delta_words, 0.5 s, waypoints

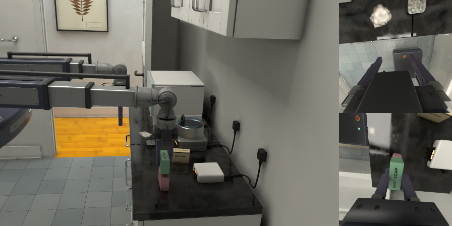R 4 538 978, -1 100 0, 99 1 14, 30. L -209 538 1373, 0 100 0, 14 0 -99, 80. Camera 635, 1 34 94, 100 -4 0

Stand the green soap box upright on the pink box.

R down 14 tipaway 0 close 10 L left 1 down 14
